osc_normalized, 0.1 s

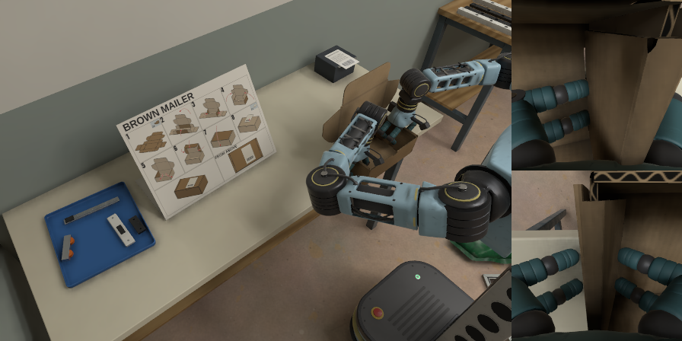R 430 -106 813, 1 6 -100, -2 100 6, 34, tips 18 -23 109, 19 27 111, -19 27 111, -19 -23 109. L 426 118 795, 0 24 -97, -1 97 24, 3, tips 19 7 107, 19 -13 106, -19 -12 106, -19 7 107. Base. Camera -35 801 1720, 53 -38 -75, -60 -80 -2

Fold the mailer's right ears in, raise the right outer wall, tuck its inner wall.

[0.002, -0.002, -0.004, -0.005, -0.005, 0.000, 0.48, 0.000, 0.000, 0.000, 0.000, 0.000, 0.000, 0.000, 0.000, 0.000, 0.000, 0.006, -0.001, 0.000, 0.000, 0.000, 0.000, 0.000, 0.000, 1.00, 0.000, 0.000, 0.000, 0.000, 0.000, 0.000, 0.000, 0.000, 0.000, 0.000, 0.000, 0.000, 0.000, 0.000, 0.000]
